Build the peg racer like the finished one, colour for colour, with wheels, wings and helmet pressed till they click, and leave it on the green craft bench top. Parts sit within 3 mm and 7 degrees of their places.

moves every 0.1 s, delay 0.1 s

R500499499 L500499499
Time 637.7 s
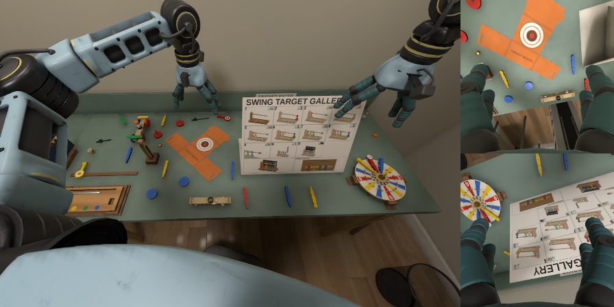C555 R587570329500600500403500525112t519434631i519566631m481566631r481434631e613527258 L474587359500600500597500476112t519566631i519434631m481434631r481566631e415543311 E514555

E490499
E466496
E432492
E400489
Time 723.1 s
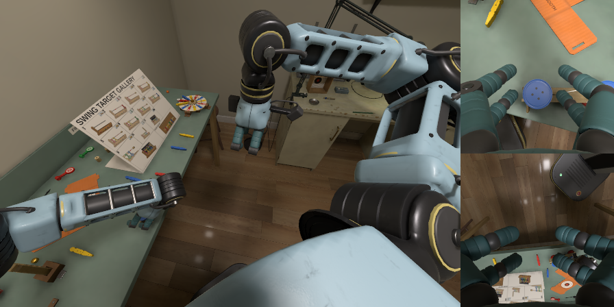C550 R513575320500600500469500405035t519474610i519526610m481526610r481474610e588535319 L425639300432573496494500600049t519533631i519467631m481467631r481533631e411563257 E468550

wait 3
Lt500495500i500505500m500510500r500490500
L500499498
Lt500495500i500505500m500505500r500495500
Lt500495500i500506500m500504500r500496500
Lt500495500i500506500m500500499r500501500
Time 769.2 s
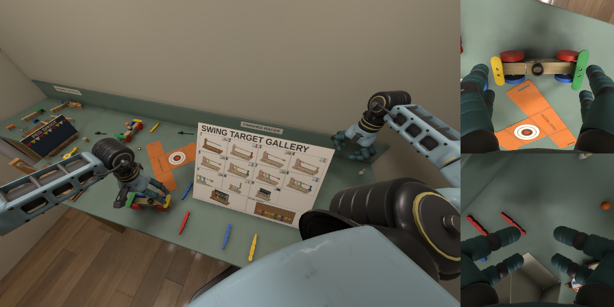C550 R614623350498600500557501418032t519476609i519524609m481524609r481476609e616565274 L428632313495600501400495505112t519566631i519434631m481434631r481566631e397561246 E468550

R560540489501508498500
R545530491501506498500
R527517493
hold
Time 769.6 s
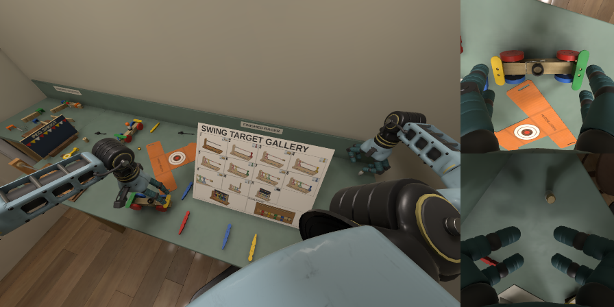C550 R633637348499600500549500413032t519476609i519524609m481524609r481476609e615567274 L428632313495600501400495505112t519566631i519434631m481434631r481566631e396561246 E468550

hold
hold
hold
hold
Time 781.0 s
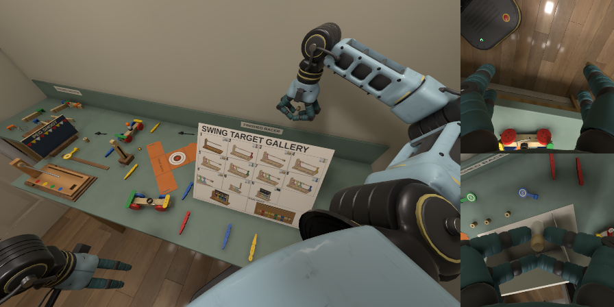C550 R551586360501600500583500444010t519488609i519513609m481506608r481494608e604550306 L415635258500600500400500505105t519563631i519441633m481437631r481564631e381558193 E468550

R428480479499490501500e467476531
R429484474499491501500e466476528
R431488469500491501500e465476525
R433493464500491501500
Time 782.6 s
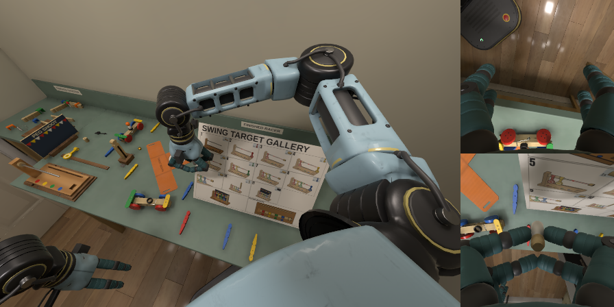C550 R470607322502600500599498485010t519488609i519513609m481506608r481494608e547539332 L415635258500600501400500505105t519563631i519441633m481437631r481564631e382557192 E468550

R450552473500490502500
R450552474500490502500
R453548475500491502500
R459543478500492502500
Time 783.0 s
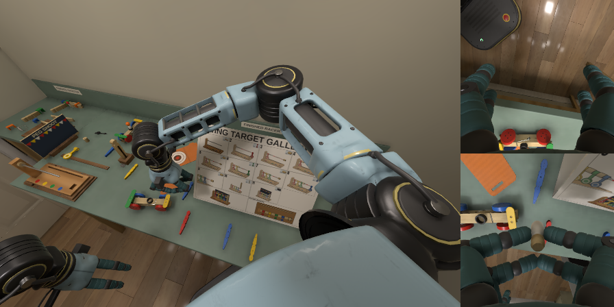C550 R454624313501600499600499496010t519488609i519513609m481506608r481494608e528548330 L415635258500600501400500505105t519563631i519441633m481437631r481564631e382557193 E468550

R470532484501494502500
R483519491
hold
hold
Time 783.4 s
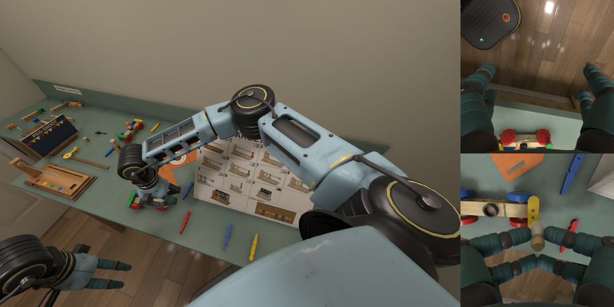C550 R445634308501600500600499502010t519488609i519513609m481506608r481494608e516555325 L416635258500600501400500505105t519563631i519441633m481437631r481564631e382557193 E468550

hold
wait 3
R502500500
R503500500
hold
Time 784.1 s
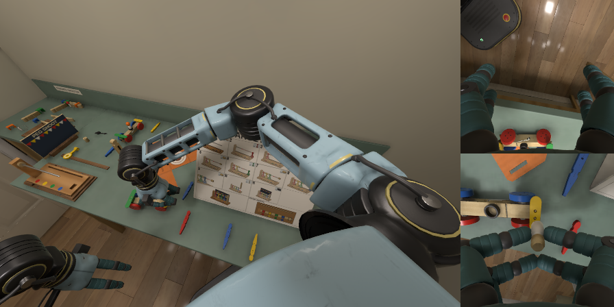C550 R444635308500600500600500502010t519488609i519513609m481506608r481494608e515555324 L416635258500600501400500505105t519563631i519441633m481437631r481564631e382557193 E468550

hold
hold
B501501500
B504509496
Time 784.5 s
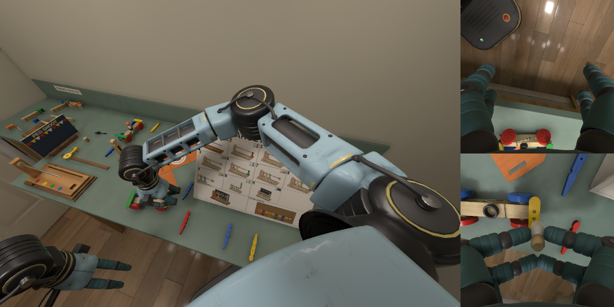C550 R444635308500600500600500502010t519488609i519513609m481506608r481494608e516555325 L415635258500600501400500505105t519563631i519441633m481437631r481564631e382557193 E468550

L501500501 B509522491
B514535485
B517541483
L496501498 B517540484
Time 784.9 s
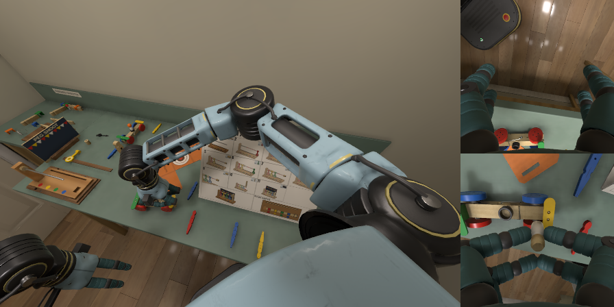C550 R443635308499600500600501502010t519488609i519513609m481506608r481494608e515556325 L415635258499600500400499505105t519563631i519441633m481437631r481564631e383557192 E468550

B513530488
B506515494
hold
hold
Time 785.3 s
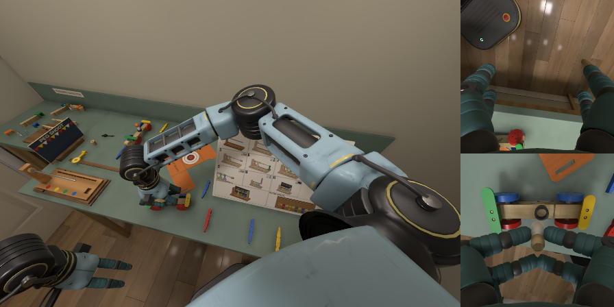C550 R446635309500600500600500502010t519488609i519513609m481506608r481494608e519555325 L417635258500600501400500505105t519563631i519441633m481437631r481564631e385557193 E468550

hold
hold
hold
hold
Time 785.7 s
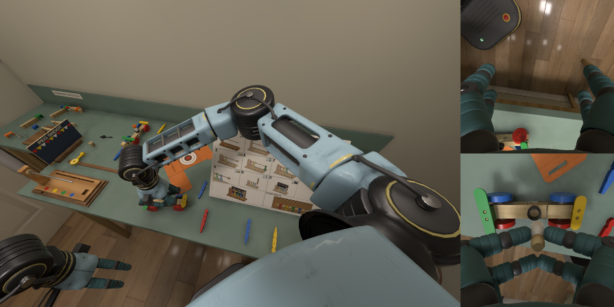C550 R444635308500600500600500502010t519488609i519513609m481506608r481494608e515555324 L415635258500600501400500505105t519563631i519441633m481437631r481564631e382557193 E468550

hold
hold
R502508500
R501516501499500500500
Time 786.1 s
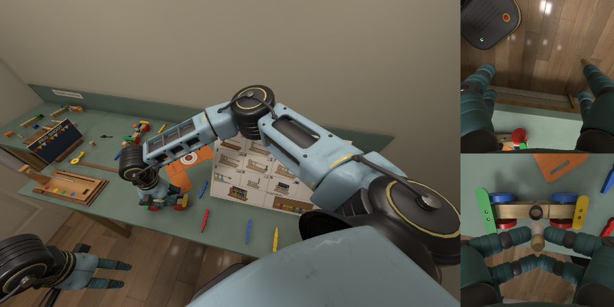C550 R444635308500600500600500502010t519488609i519513609m481506608r481494608e515555325 L415635258500600501400500505105t519563631i519441633m481437631r481564631e382557193 E468550

R501521501
R501519501499500500500
R502513500499500500500
hold
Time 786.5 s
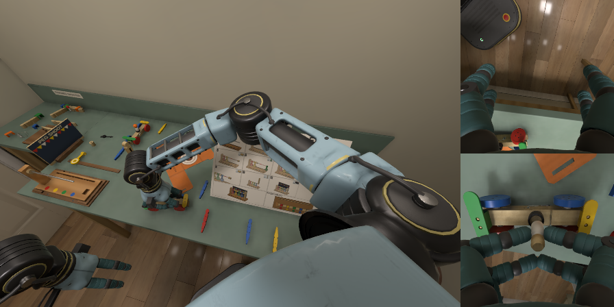C550 R445641309500600499600500502010t519488609i519513609m481506608r481494608e515559324 L416635258500600501400500505105t519563631i519441633m481437631r481564631e382557193 E468550

hold
hold
hold
R500502500
R499504500501500499500
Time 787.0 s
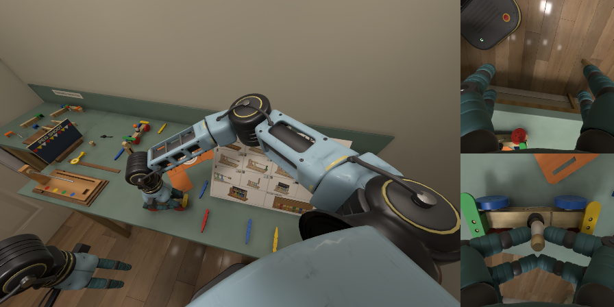C550 R444642309500600499600500502010t519488609i519513609m481506608r481494608e515560324 L416635258500600501400500505105t519563631i519441633m481437631r481564631e382557193 E468550

R500506500
R500506500
R501504500500500500500
hold
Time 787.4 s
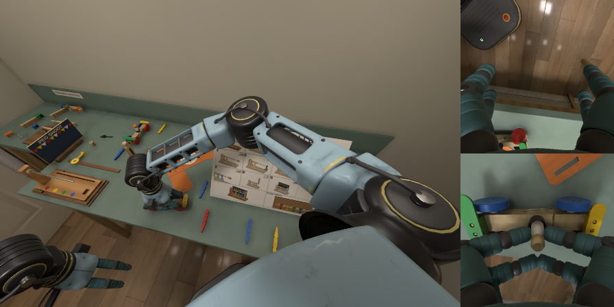C550 R444644309501600499600499502010t519488609i519513609m481506608r481494608e514561323 L416635258500600501400500505105t519563631i519441633m481437631r481564631e382557193 E468550

hold
hold
R501502500
R501503500
R501503499
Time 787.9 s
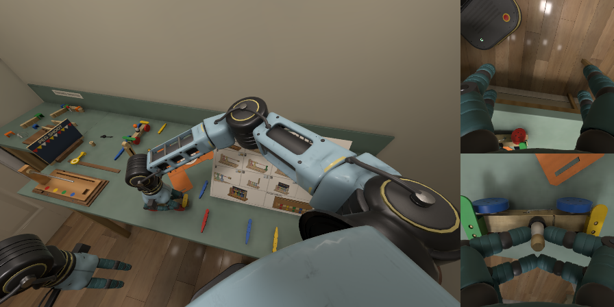C550 R444645309501600499600499502010t519488609i519513609m481506608r481494608e513561323 L416635258500600501400500505105t519563631i519441633m481437631r481564631e382557193 E468550

hold
hold
R502500500
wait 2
Rt500501499i500497498m500498499r500502499
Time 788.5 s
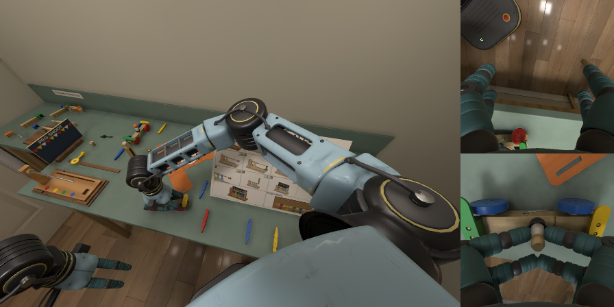C550 R444646309501600499600499502010t519488609i519513609m481506608r481494608e513562322 L416635258500600501400500505105t519563631i519441633m481437631r481564631e382557193 E468550

Rt500500501i500501500m500499500r500499500
Rt500498500i500502500m500502500r500498500
Rt500496500i500504500m500505500r500496500
Rt500489499i500510500m500514500r500486500
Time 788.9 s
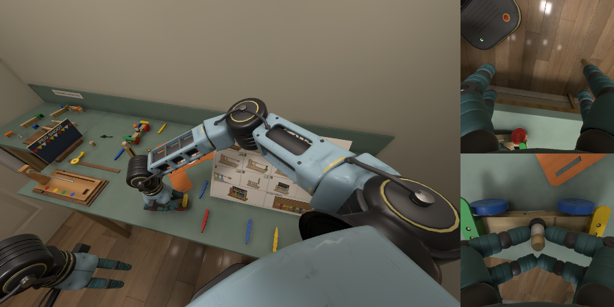C550 R444646309501600499600499502013t519486609i519515609m481507608r481492608e513562322 L416635258500600501400500505105t519563631i519441633m481437631r481564631e382557193 E468550

Rt500489500i500510501m500515501r500485501
Rt500493500i500506500m500512501
Rr500493500
hold
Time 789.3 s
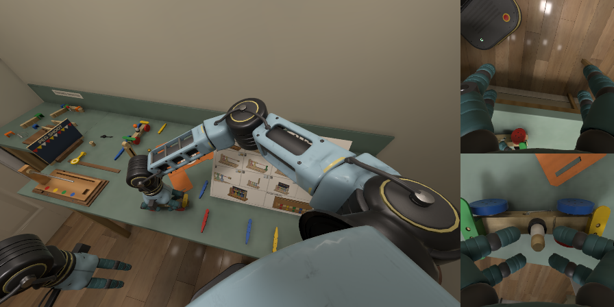C550 R444646309501600499600499502032t519476609i519524609m481522609r481478609e513562322 L416635258500600501400500505105t519563631i519441633m481437631r481564631e382557193 E468550

hold
Rm500501500
hold
R501496499
R501489499
R502479500500501500500
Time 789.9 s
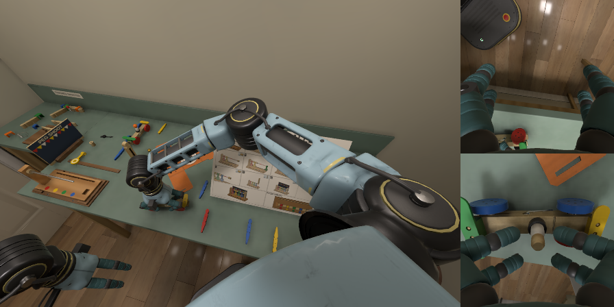C550 R444645309501600499600499502032t519476609i519524609m481524609r481476609e513562322 L416635258500600501400500505105t519563631i519441633m481437631r481564631e382557193 E468550

R504468502500504500500
R513457507500508500500
R528448514500512500500
R542443521499515500500
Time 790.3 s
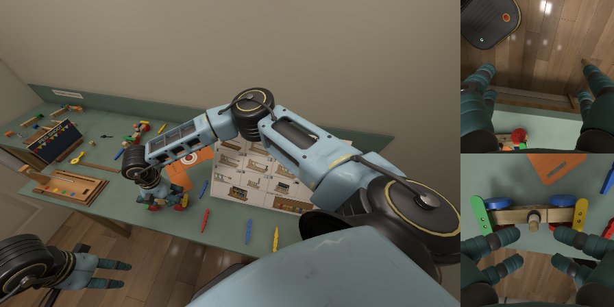C550 R446634310501600499600499496032t519476609i519524609m481524609r481476609e516557325 L416635258500600501400500505105t519563631i519441633m481437631r481564631e382557193 E468550

R552441526499518500500
R557441528499519500500
R559441528499519500500
R560441528499519499500
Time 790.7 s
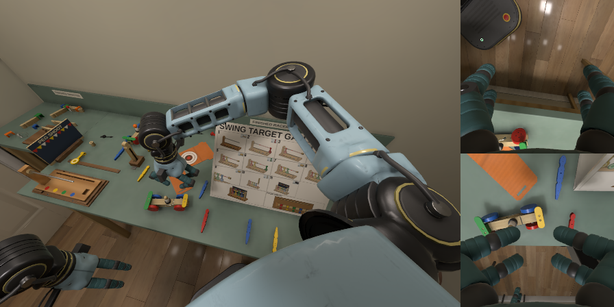C550 R462615318499600499597500477032t519476609i519524609m481524609r481476609e533546331 L415635258500600501400500505105t519563631i519441633m481437631r481564631e382557193 E468550

R560441529499519499500e564474498
R560442529499519499500
R560443530499519499500
R562446531499519499500
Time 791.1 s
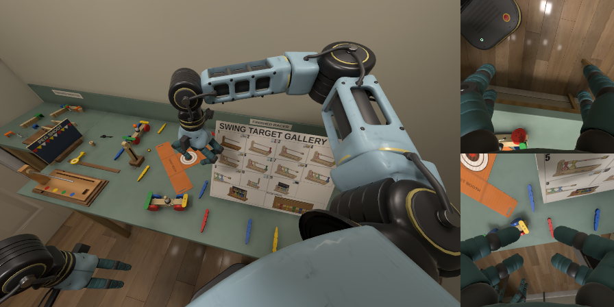C550 R480596328498600498590501457032t519476609i519524609m481524609r481476609e555538332 L415635258500600501400500505105t519563631i519441633m481437631r481564631e382557193 E468550

R565452534499520499500
R568461538499520499500
R571471541499520500500
R573481544499519500500
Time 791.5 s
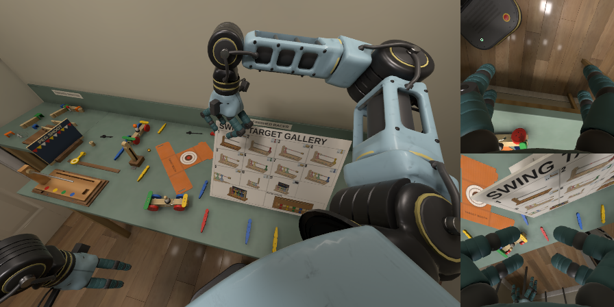C550 R501581340498600498578500438032t519476609i519524609m481524609r481476609e575536327 L415635258500600501400500505105t519563631i519441633m481437631r481564631e382557193 E468550

R574490546499519499500
R574497546499519499500
R575502545500519499500
R577507542500520499500
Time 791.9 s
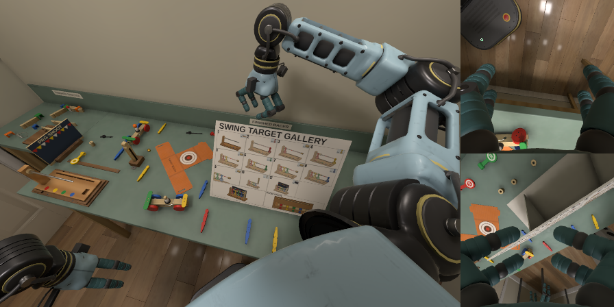C550 R524578355496600497563500423032t519476609i519524609m481524609r481476609e589541320 L415635258500600501400500505105t519563631i519441633m481437631r481564631e382557193 E468550

R580511537500520499500
R582516530500520499500
R583521523501519499500
R583526515501519499500
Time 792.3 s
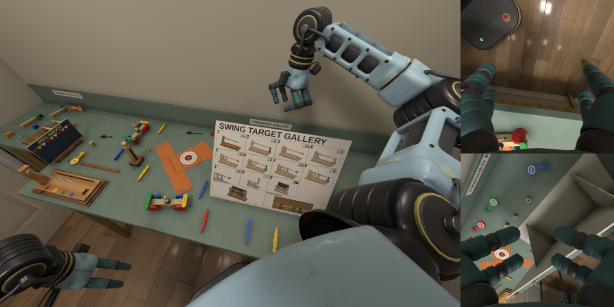C550 R549581367495600497545499411032t519476609i519524609m481524609r481476609e598546313 L415635258500600501400500505105t519563631i519441633m481437631r481564631e382557193 E468550

R583530507501519499500
R581534499500520499500
R579538492500520500500e521521465 Le500500500
R577541484500520500500
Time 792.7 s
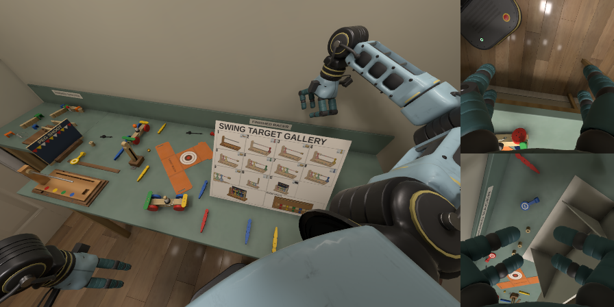C550 R576591370494600498524500403032t519476609i519524609m481524609r481476609e606552303 L415635258500600501400500505105t519563631i519441633m481437631r481564631e381557193 E468550

R573544478500519500500
R569547471500519499500
R565548466500519499500e513520456
R562548462500519499500e510520456
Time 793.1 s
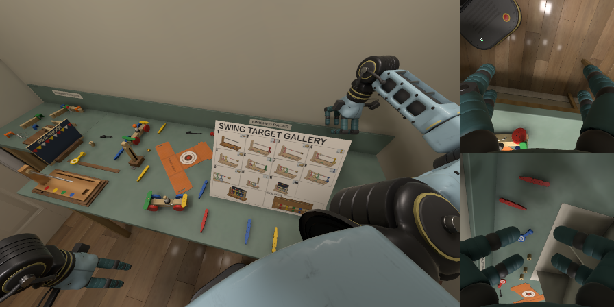C550 R599606364493600499503500400032t519476609i519524609m481524609r481476609e613558290 L415634258500600501400500505105t519563631i519441633m481437631r481564631e381557193 E468550

R560549460500519500500
R560549460500519500500
R560549460501519500500e503512466
R560548460501519500500e501513472
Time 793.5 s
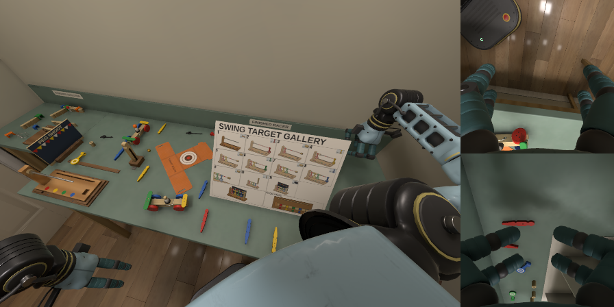C550 R619623352493600501481499402032t519476609i519524609m481524609r481476609e615564277 L415635258500600501400500505105t519563631i519441633m481437631r481564631e381557193 E468550

R560548460501519499500e499514477
R556545463500518499500e497514484
R549539467500516499500
R536529475500512499500
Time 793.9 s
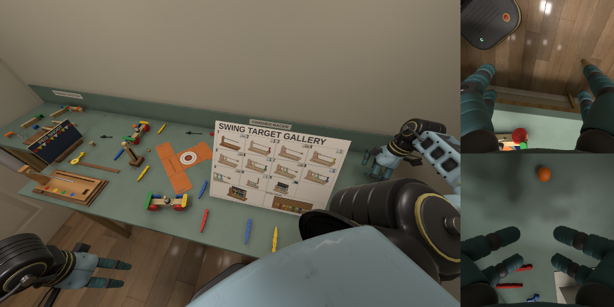C550 R639638340493600503461500408032t519476609i519524609m481524609r481476609e615569269 L415635258500600501400500505105t519563631i519441633m481437631r481564631e381557193 E468550

R521516485
hold
R502501498
hold
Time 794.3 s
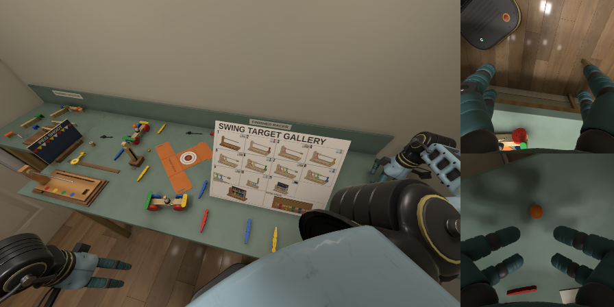C550 R646644335493600503454500411032t519476609i519524609m481524609r481476609e615571267 L415635258500600501400500505105t519563631i519441633m481437631r481564631e381558193 E468550

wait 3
R499499499
R498498499
hold
hold
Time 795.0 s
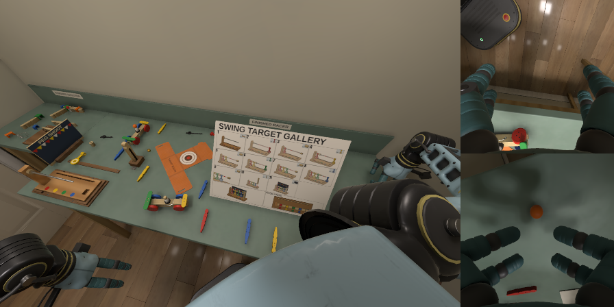C550 R646644335494600503454500411032t519476609i519524609m481524609r481476609e615571267 L415635258500600501400500505105t519563631i519441633m481437631r481564631e381558193 E468550

hold
R501508499
R503516498
R503523498
R502525499
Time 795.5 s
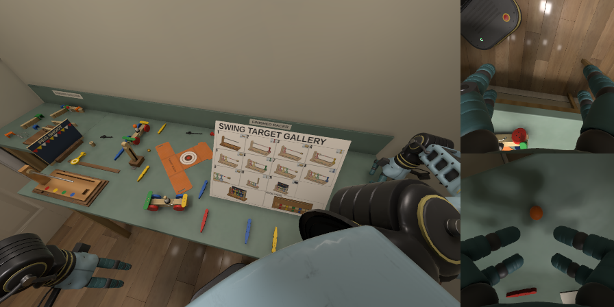C550 R646646335494600503453500411032t519476609i519524609m481524609r481476609e615571268 L415635258500600501400500505105t519563631i519441633m481437631r481564631e381558193 E468550

R500522499
R500517499
R499513499e497509503
R499510499
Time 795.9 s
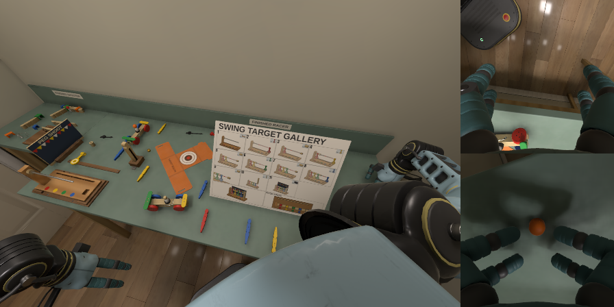C550 R646654335494600503454500411032t519476609i519524609m481524609r481476609e614574270 L415635258500600501400500505105t519563631i519441633m481437631r481564631e381557193 E468550

R499506499
hold
Rt500500501
hold
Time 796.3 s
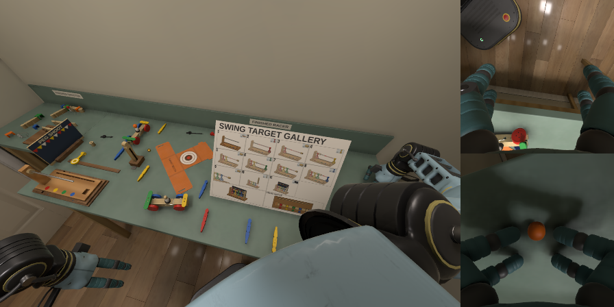C550 R647656335494600503454500411031t519476608i519523608m481524609r481476609e614575272 L415635259500600501400500505105t519563631i519441633m481437631r481564631e382557194 E468550

hold
Rt500505501i500496501m500495500r500505500
hold
Ri500496501m500495500
Rt500504501i500496501m500495500r500505500
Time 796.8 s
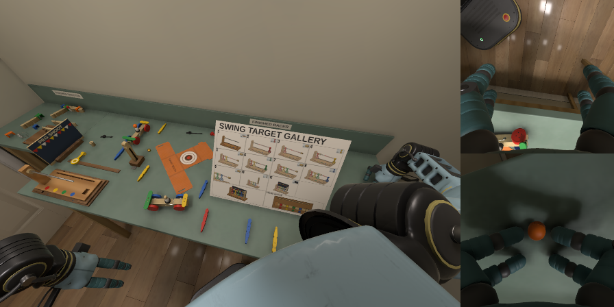C550 R647656335494600503454500411024t519480608i519520608m481520609r481480609e614575271 L415635258500600501400500505105t519563631i519441633m481437631r481564631e382557193 E468550

Rt500504501i500496501m500495500r500505500
Rt500504501i500496501m500495500r500505500
R500503499t500504501i500496501m500495500r500505500
Rt500504501i500496501m500495500r500505500
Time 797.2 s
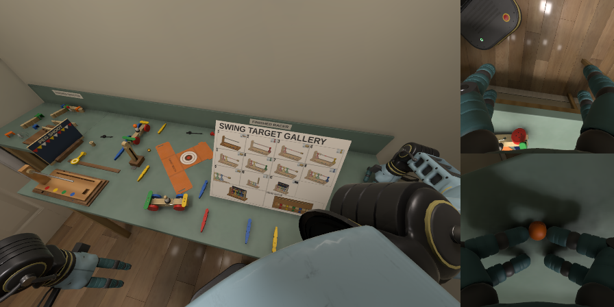C550 R647656335494600503454500411015t519485608i519516608m481515609r481485609e614575271 L415635258500600501400500505105t519563631i519441633m481437631r481564631e382557193 E468550

Rt500498501i500502501m500495500r500505500
Ri500502501m500495500r500505500
Rm500495500r500505500
Rm500495500r500505500
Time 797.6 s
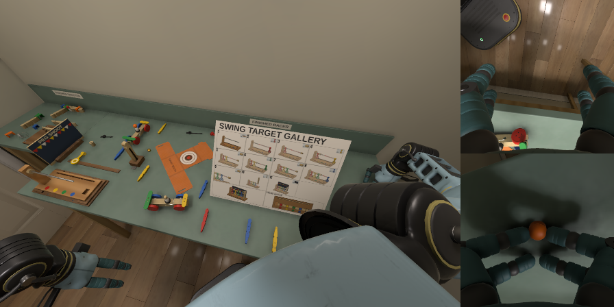C550 R647656335494600503454500411014t519485608i519516608m481509609r481491609e614575271 L415635258500600501400500505105t519563631i519441633m481437631r481564631e382557193 E468550

Rm500496500r500505500
Rt500500501i500499501m500499499r500501499
Rt500502500i500497499m500497497r500503497
Ri500496499m500497496
R501500499t500503500m500496497
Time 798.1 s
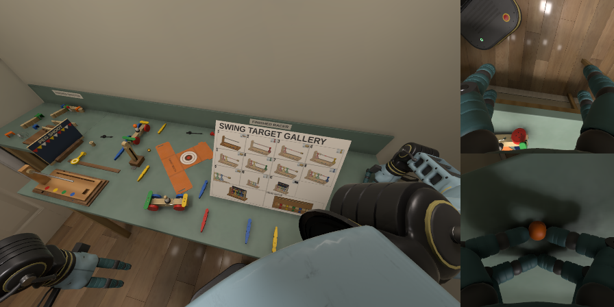C550 R647656335494600503454500411014t519485608i519515607m481507609r481493609e614575271 L415635258500600501400500505105t519563631i519441633m481437631r481564631e382557193 E468550

R500495499
R500487499500499501500r500503498
R498478500501498501500
R491468505501494500500t500503498i500495498r500504497
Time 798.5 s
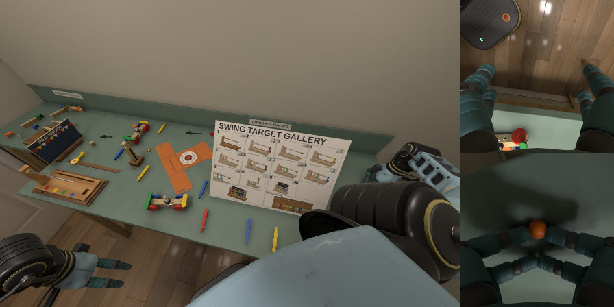C550 R646655335494600503454500411012t519486608i519515608m481506608r481494608e613574270 L415635258500600500400500505105t519563631i519441633m481437631r481564631e381557193 E468550

R479460513500491500500
R467456522500487500500e504486501
R457455529500485500500e503488507
R451455533500484501500e502488514
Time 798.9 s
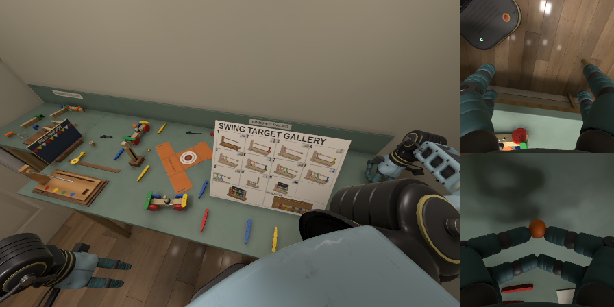C550 R641643339494600503462500408012t519486608i519514608m481506608r481494608e615570269 L415635258500600501400500505105t519563631i519441633m481437631r481564631e381557193 E468550

R449455535500483501500e501488519
R448455535500483501500e500488526
R448455535500483500500e498489529
R447454534500483500500e497487532
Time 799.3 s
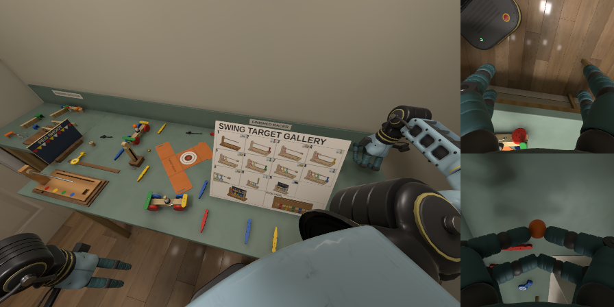C550 R625629350493600502480500402012t519486608i519514608m481506608r481494608e616566274 L415635258500600500400500505105t519563631i519441633m481437631r481564631e381557193 E468550

R446454533500483500500e495486533
R444455530500484501500e493487535
R442455527500484501500e491486535
R441456522500484501500e490485533
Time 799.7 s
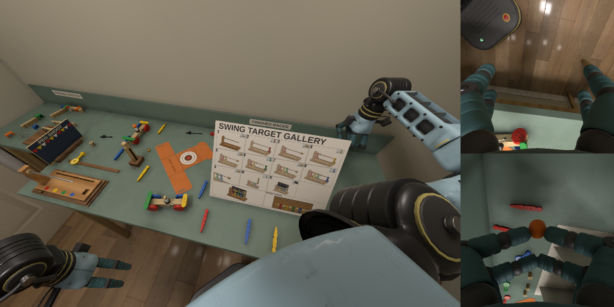C550 R608614361493600500499500400012t519486608i519514608m481506608r481494608e614562284 L415635258500600500400500505105t519563631i519441633m481437631r481564631e381557193 E468550

R439457517500483500500e488486533
R436458512500483500500
R435459508500483500500
R434459504500483501500
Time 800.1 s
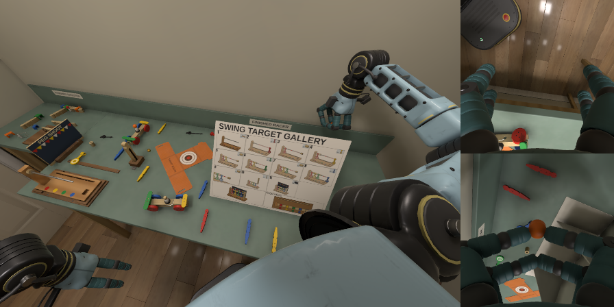C550 R588600368493600499517500401012t519486608i519514608m481506608r481494608e611557295 L415635258500600500400500505105t519563631i519441633m481437631r481564631e381557193 E468550

R433460502500483501500
R432462499500484501500
R431465496500484501500
R430469492500484501500
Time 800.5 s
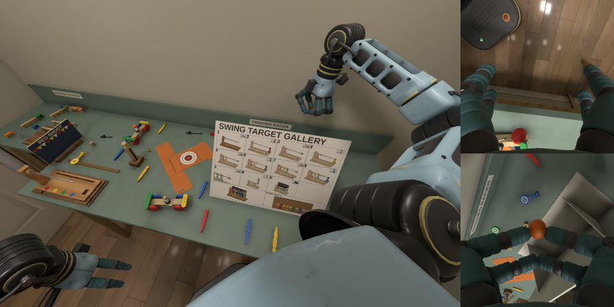C550 R566587369494600498536500407012t519486608i519514608m481506608r481494608e605551305 L415635258500600500400500505105t519563631i519441633m481437631r481564631e381557193 E468550

R429474487500483501500
R428480481500483501500
R428486475500483501500e472480523
R429492470500483501500e471480521
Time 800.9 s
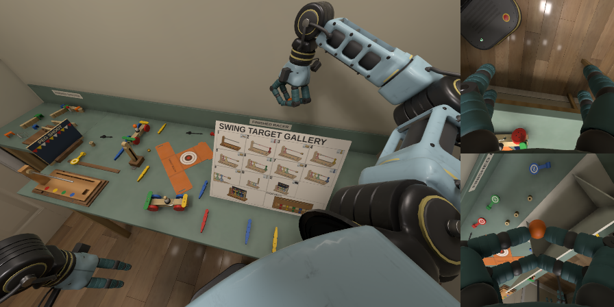C550 R543578366494600497553500415012t519486608i519514608m481506608r481494608e597544314 L415635258500600500400500505105t519563631i519441633m481437631r481564631e382557193 E468550

R431496467500484501500
R432500464500484501500
R432504463499484501500
R433509462499483501500
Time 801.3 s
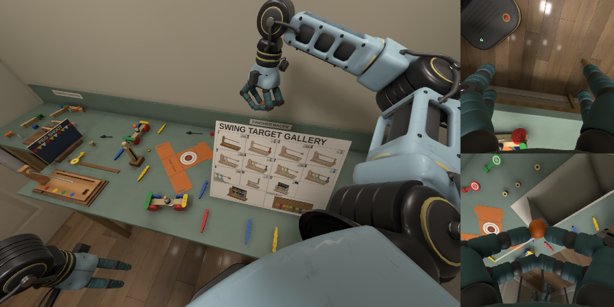C550 R520576356495600496568500426012t519486608i519514608m481506608r481494608e587538321 L415635258500600500400500505105t519563631i519441633m481437631r481564631e382557193 E468550

R434515462499483501500
R436521462500483501500e456493517
R439529462500484501500e454495515
R443536463500484501500e453498513
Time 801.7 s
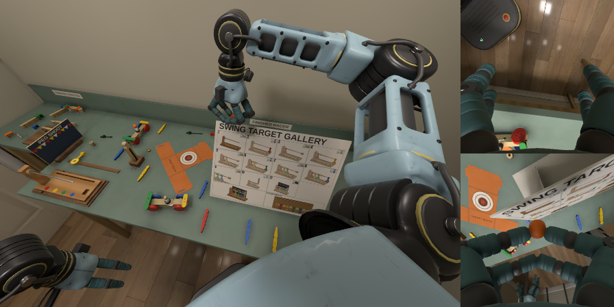C550 R498580344497600495581500441012t519486608i519514608m481506608r481494608e573535327 L415635258500600500400500505105t519563631i519441633m481437631r481564631e382557193 E468550

R447542464500483501500
R449546464499483502500
R451548465499483502500
R451550466500484502500
